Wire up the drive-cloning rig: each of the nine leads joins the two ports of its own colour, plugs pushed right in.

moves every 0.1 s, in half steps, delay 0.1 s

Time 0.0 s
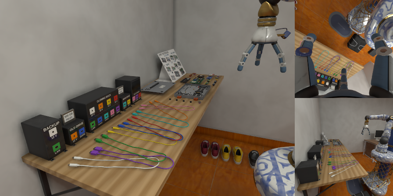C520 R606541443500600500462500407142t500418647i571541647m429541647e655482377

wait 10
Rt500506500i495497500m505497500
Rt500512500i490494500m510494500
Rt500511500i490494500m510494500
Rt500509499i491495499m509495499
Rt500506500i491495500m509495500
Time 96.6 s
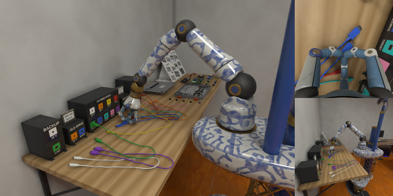C520 R465622494466594491431482571003t500489632i507504629m493506631e541506486

R498476503
R499472502m503497498
R499474502
R499478502
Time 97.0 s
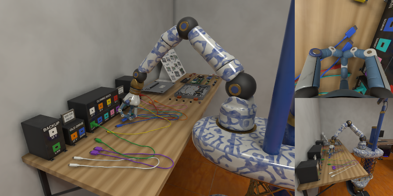C520 R465616494466594491431482570002t500489632i506503630m492506632e543503484

R498488503t500504498m504496497
hold
hold
hold
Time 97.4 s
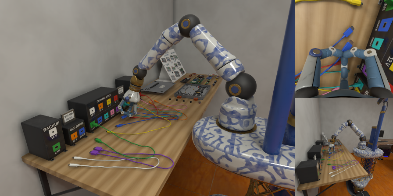C520 R465613494466594491431482571002t500489632i506503630m493506632e544501483

Rt500502498i499500500m503496497
Rt500502499i500500501m502497498
hold
hold
R497494498496504507500
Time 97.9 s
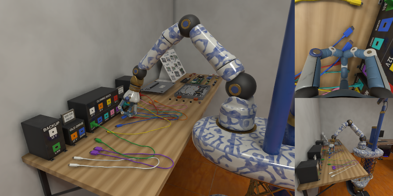C520 R465613494466594491431482570002t500489632i506503630m492506632e544501483

R493482493492510516500t500501499i501501501m501498499
R493476489488512523500
R489474484486514527500
R481472474485514528500
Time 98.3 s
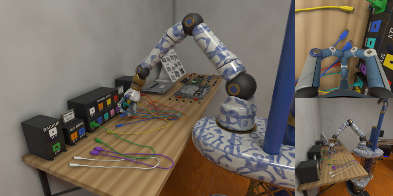C520 R463609492456589489438479576003t500489632i507504631m492506632e549500486

R475472461484512526500
R464476448486510522500
R457480436489508519500
R458494439492516514500
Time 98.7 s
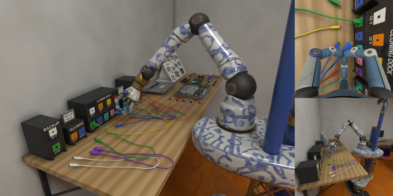C520 R458602483439578485450476583003t500489632i507504631m492506632e557500492

R465510450495524509500
R474520466498530503500
R484524483500534500500
R493522496501534498500
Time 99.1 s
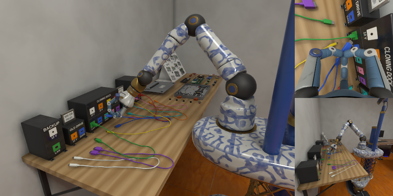C520 R450603472432573493467477591003t500489632i507504631m492506632e550501488

R497520505499534497500m502498498
R497520512499536497500e463488438
R498520515500536500500e464494443
R497520517502534501500e467502454
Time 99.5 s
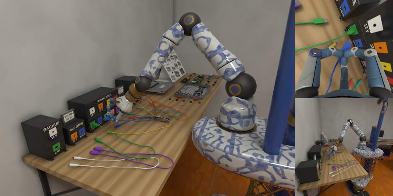C520 R449607473434574511492478597003t500489632i507504631m492506632e543499479

R493522519502532501500
R481524524502528504500
R471528524502520504500
R471524520502510501500t500502499i499500499m502497498
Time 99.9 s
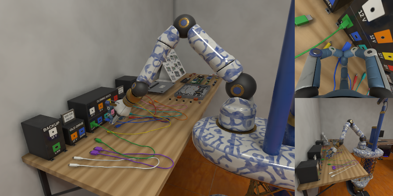C520 R447611477437573528515477596003t500489632i507504631m492506632e536502474

R480514514
R489508507
hold
hold
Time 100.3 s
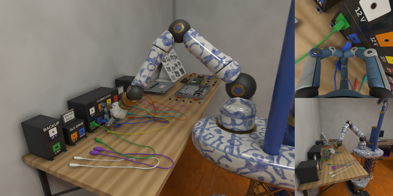C520 R443614480438572531520476595003t500489632i507504631m492506632e532506474

hold
hold
R496504507496508500500
R494504510491514499500
R494506510493512500500
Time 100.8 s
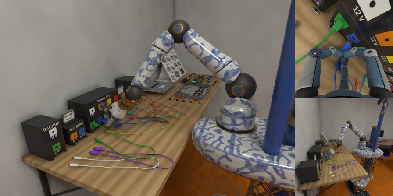C520 R442614481439573532524478595003t500489632i507504631m492506632e531506473

R496506507495510501500
hold
R498502503498502499500
hold
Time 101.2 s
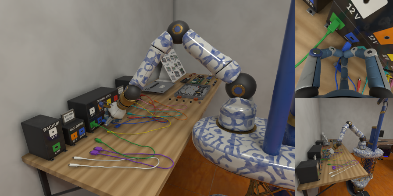C520 R442615482441574533529481594003t500489632i507504631m492506632e531507473

hold
R499504502
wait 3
R495500501
R493498500
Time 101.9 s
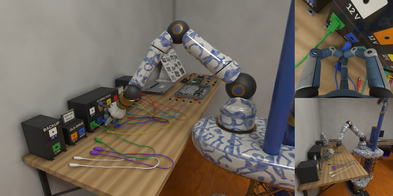C520 R442615482442574533529481594003t500489632i507504631m492506632e531507473

R491502504500502500500
R493506507
R495508509
R495510509
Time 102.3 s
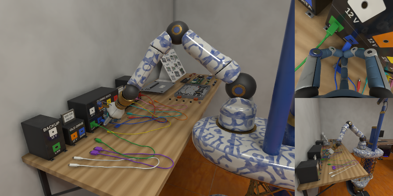C520 R440615482442574534530481593003t500489632i507504631m492506632e530507472

R495510509
R495508509
R496502507
R493498503
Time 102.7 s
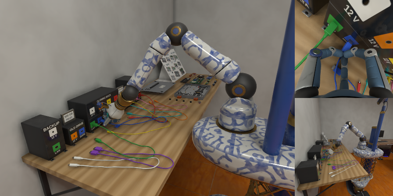C520 R440616483442574534530481594003t500489632i507504631m492506632e529509473

R492494502
R492492502t500502499i499499500m503497498
Rt500503499
hold
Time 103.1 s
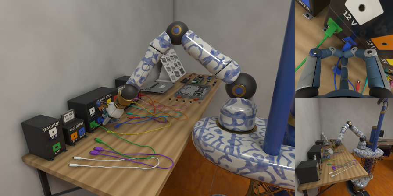C520 R439614483442574534530481594002t500489632i507504631m493506632e529508472

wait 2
Rt500502499
Rm502497499
hold
Ri500501500
R494502506502498501500m501498499
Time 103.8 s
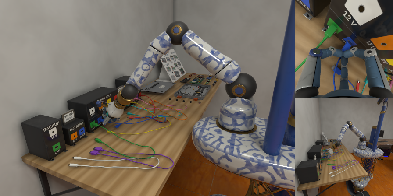C520 R439614483442574534530481594002t500489632i507503631m493506632e529508472

R491502506509490501500t500501500
R489504507517482503500
R486504508521478504500t500502500m502497499
R486504508521480504500t500502499i499499499m503497498
